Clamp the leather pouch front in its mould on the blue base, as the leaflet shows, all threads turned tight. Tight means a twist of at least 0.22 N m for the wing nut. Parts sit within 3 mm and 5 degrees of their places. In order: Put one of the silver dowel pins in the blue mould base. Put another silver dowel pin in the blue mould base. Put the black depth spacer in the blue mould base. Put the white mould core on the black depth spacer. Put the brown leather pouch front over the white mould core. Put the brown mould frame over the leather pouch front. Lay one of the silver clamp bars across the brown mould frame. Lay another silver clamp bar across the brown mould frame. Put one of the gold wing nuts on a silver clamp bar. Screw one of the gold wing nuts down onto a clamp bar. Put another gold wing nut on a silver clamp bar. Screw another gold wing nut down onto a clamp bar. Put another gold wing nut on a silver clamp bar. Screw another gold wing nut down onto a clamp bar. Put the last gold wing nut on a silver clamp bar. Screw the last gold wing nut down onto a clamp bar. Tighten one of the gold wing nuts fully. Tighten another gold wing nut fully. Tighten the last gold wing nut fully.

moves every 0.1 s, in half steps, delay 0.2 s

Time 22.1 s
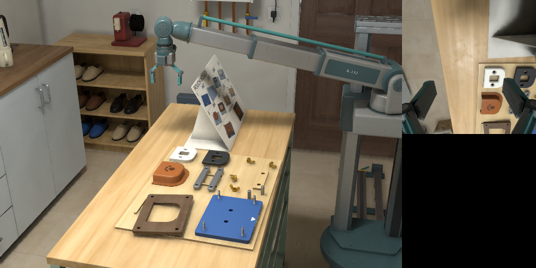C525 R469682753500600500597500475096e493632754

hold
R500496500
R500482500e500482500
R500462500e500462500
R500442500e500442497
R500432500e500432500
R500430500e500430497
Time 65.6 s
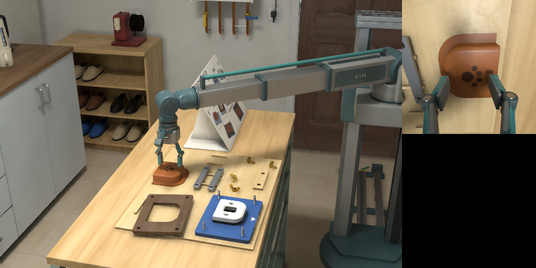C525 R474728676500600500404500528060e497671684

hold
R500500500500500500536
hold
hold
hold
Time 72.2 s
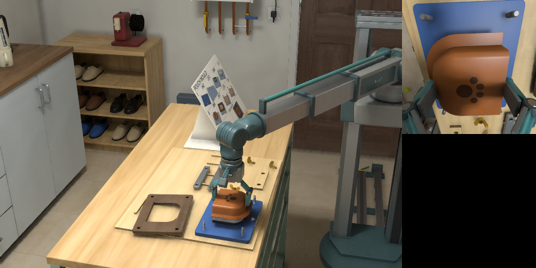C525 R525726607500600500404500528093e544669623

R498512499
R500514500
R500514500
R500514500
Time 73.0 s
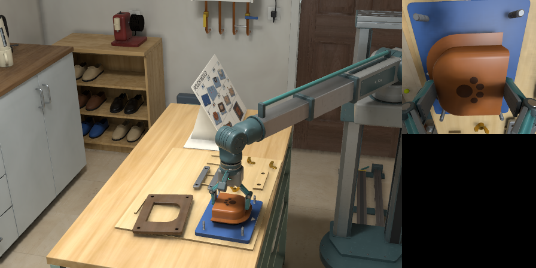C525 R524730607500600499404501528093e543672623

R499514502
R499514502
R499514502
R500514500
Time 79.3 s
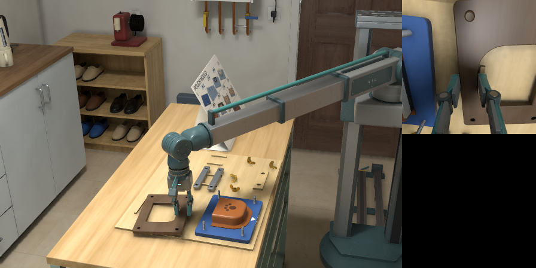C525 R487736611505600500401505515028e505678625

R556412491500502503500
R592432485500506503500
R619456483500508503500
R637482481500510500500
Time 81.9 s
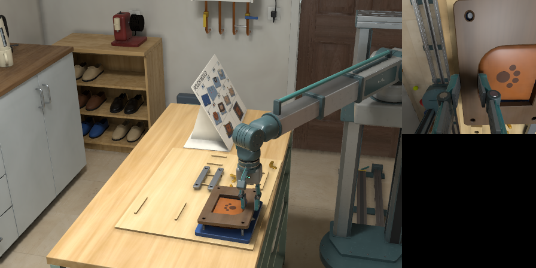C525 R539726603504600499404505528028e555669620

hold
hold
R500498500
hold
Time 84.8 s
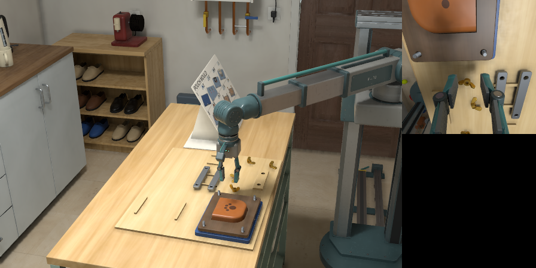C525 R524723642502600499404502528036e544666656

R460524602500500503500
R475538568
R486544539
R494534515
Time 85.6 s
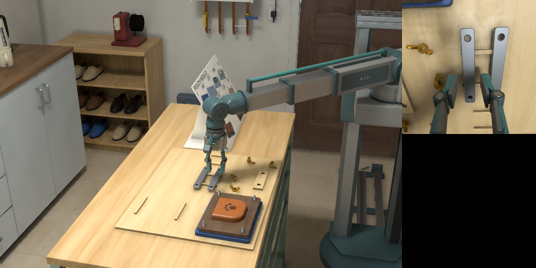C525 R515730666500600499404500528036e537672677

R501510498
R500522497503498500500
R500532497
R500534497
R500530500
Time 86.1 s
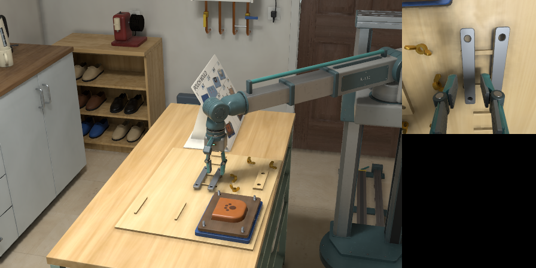C525 R515731666500600500404500528036e537673677

R500524500
hold
hold
hold
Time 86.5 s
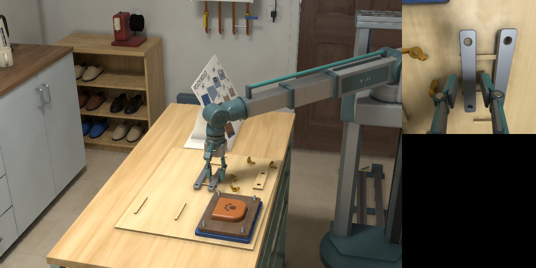C525 R515736666500600501404500528036e537678676

hold
R500500500500500500464
hold
hold
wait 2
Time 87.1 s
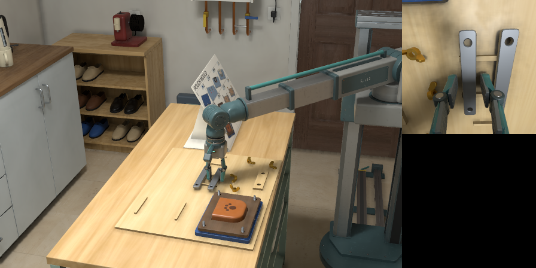C525 R515737666500600501404500528036e537678676

hold
hold
hold
hold
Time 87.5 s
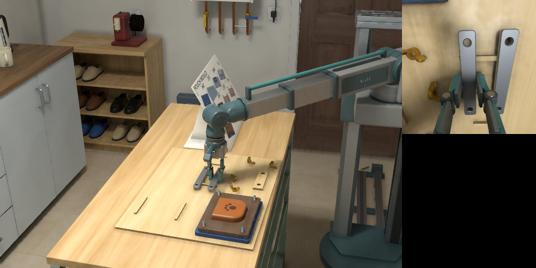C525 R515737666500600501404500528022e537678676

hold
R500476500
R502450497500496500500
R509428477500480500500
R521422454500460500500
R529438432500434500500
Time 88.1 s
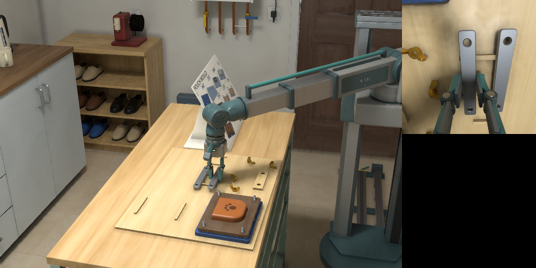C525 R515735666500600501404500527021e537676676

R534462423500416500500
R534482423498404499500
R533492428498400499500
R532498429498398499500
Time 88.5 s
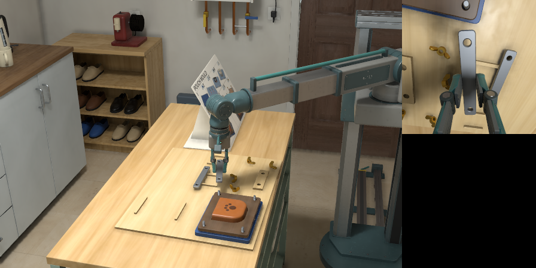C525 R518724657500600501400500499021e541667669

R531498431500396500500
R532500429500396500500
R532500429500400500500
R533500428500408500500
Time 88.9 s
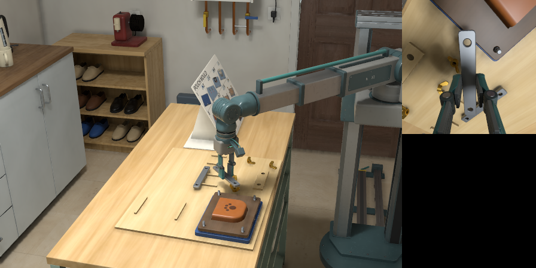C525 R523724646500600500415500447021e545667659

R531502431500418500500
R526510440500436500500
R520516455498456499500
R513514472498474499500
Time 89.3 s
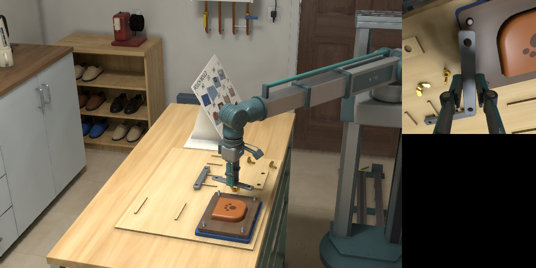C525 R528724635500600500453500412021e549667649

hold
hold
hold
hold
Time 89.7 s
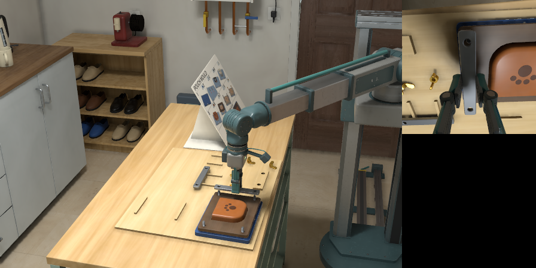C525 R531726629500600500472500404021e551669644

R500500500
R500502500
R500506497502502501500
R500510497
R500512497
R500514500
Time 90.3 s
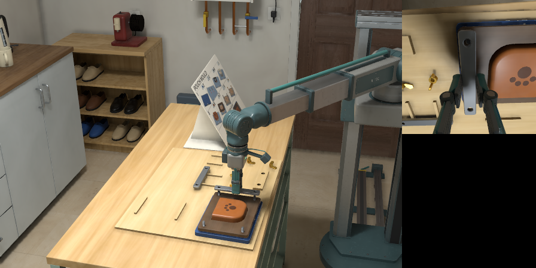C525 R531727629500600500472500404021e551669644

R500514500
R500514500
R500514500
R500514500
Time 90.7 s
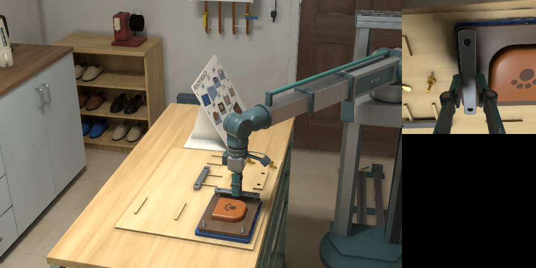C525 R531729628500600500471500404021e551671643

R500512500
R500508500
R500504500
hold
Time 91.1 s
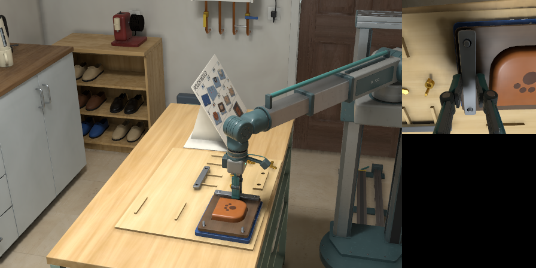C525 R531731628500600500471500404021e551673643

hold
R500502500500500500514
hold
hold
R500500500
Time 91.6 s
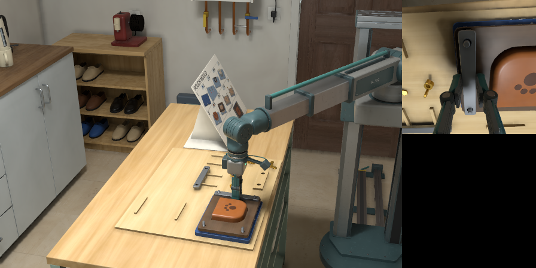C525 R531732628500600500471500404022e551674643

hold
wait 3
R496478505500502500500
R491458516500506500500
R472452542500530500500
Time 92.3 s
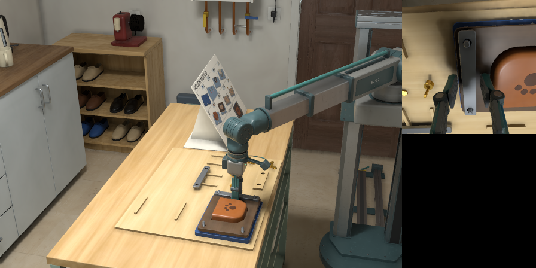C525 R531732628500600500471500404036e551674643

R455462566500554500500
R442478584497580500500
R440488585497592500500
R442496584500598500500
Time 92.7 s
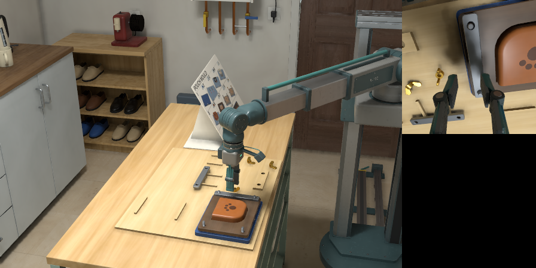C525 R526725635500600500455500411036e548669647

R445498579500600500500
R446500577500602500500
R446500577500602500500
R445500579500602500500
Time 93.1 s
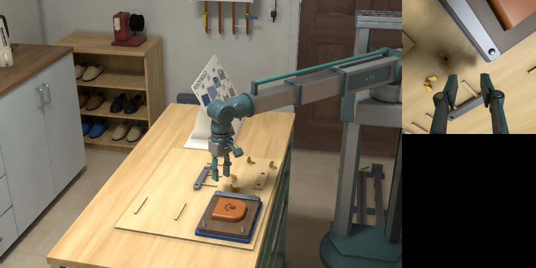C525 R517724648500600500416500445036e540667659

R444502580500598500500
R444506580500590500500
R447514576500576500500
R460524558500554500500
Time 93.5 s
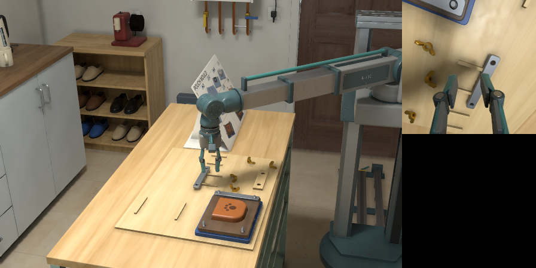C525 R509725660500600500400500497036e532667670

R474532536500534500500
R487528518
hold
hold
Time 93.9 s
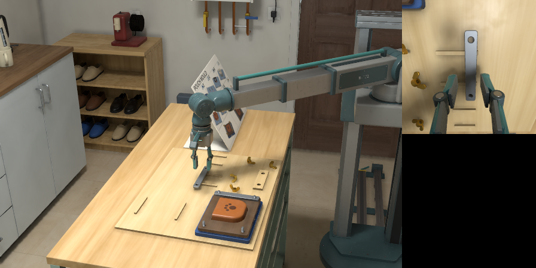C525 R502728669500600500404500527036e526670679

hold
hold
R500512500
R500522500
R500534500
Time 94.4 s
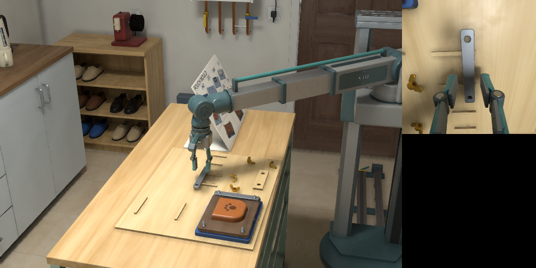C525 R502730670500600500404500528036e525672679

R500536500
R500532500
R500524500
R500516500
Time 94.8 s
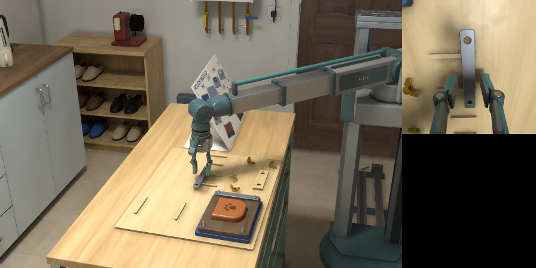C525 R502734670500600500404500528036e525676679

hold
hold
hold
hold
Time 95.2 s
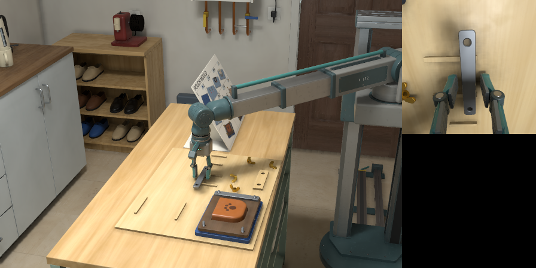C525 R502737670500600500404500528036e525678679

R500500500501500498464
hold
hold
hold
hold
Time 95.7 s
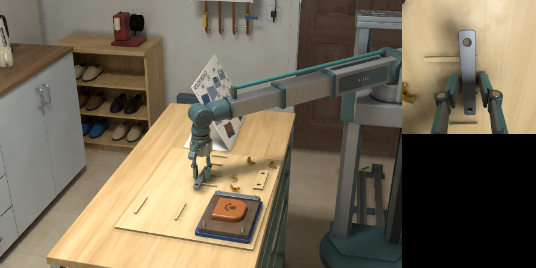C525 R502737670500600500404500528027e525679679

hold
hold
hold
R500476500
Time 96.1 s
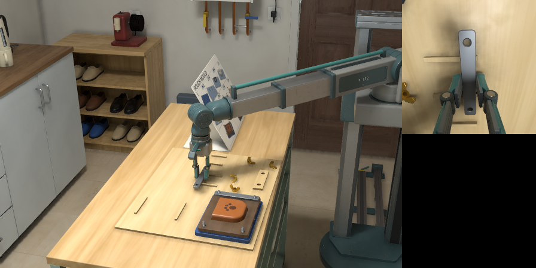C525 R502737670500600500404500528022e525679679

R502450494500498500500
R506426472500492500500
R512420442500482500500
R518438407500464500500
R523462383500450500500
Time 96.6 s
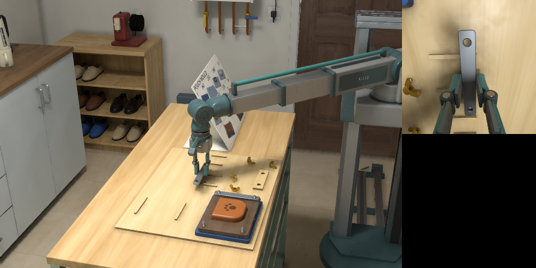C525 R502732669500600500404500527021e525674678

R526482368500434500500
R527494361499424502500
R528498357499416502500
R528498357499412502500
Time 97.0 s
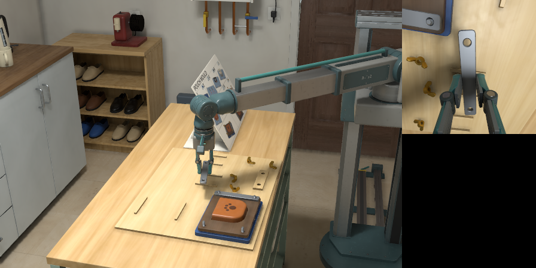C525 R505724653500600501400500504021e527667664

R529498358500408500500
R528498360500408500500
R528500360500408500500
R528500360500410500500
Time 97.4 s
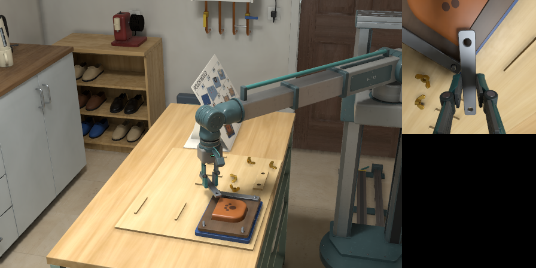C525 R509724630499600500409499458021e531667644

R528500360500416500500
R528498362500424500500
R526500373498436499500
R522502388498450499500
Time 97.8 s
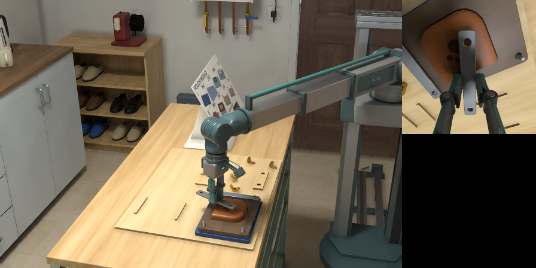C525 R514724608499600500440500420021e534667624

R517510416498464499500
R512516439500478500500
R508514466500488500500
hold
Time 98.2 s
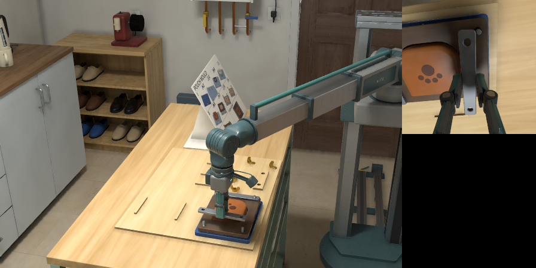C525 R517724590500600500467500406021e536667607

hold
hold
hold
hold
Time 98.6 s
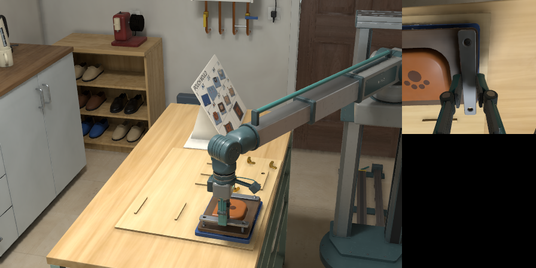C525 R518726585500600500472500404021e537669603

R497500500
R496500499
R494500501501500498500
R496502499
R497506500
R500510500
R500512500
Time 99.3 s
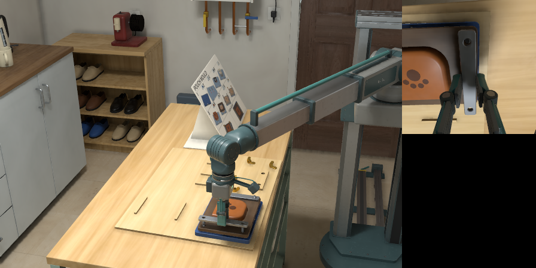C525 R517726585500600500472500404021e536669602

R500512500
R500512500
R500512500
R500514500
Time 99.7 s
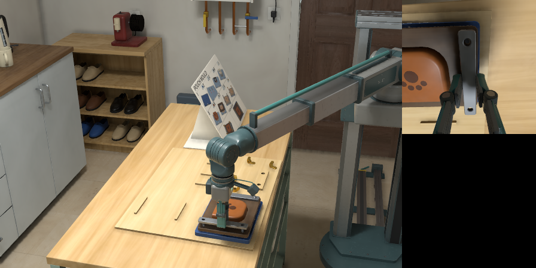C525 R517728585500600500472501404021e535671602

R500514500
R500514500
R500510500
hold
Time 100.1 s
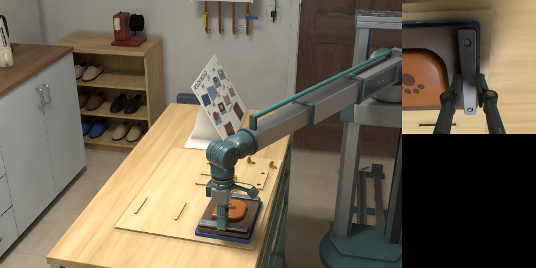C525 R517731585500600500472501404021e535673602

hold
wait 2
R502502501500500500514
hold
hold
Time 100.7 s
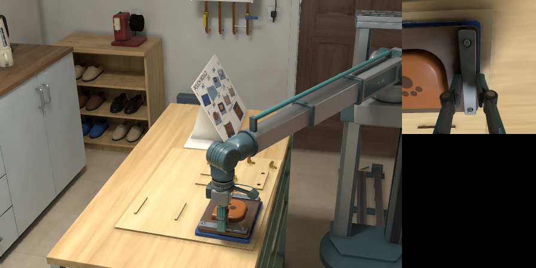C525 R517732585500600500472500404021e535674602

R500502500
hold
hold
hold
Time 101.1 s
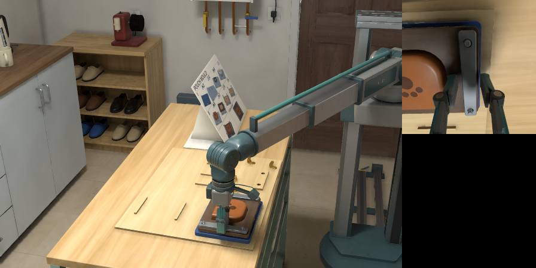C525 R517732585500600500472500404036e536674602

hold
R500474503500500500492
R501448508
R508432540498504499500
R516436576498508499500
R522454612500514500500
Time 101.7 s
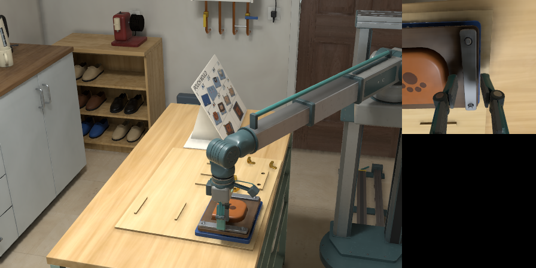C525 R517728586500600500472500404034e536672603

R528474634500520500500
R529490644500524500500
R529498650500526500500
R529500650500526500500
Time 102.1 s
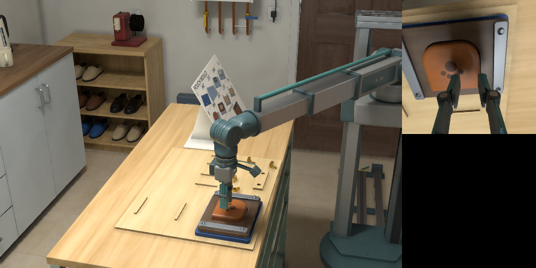C525 R521721603500600500464500407028e539664616

R529500650500526500500
R531500648500526500500
R529504644500524500500
R526516630501520498500
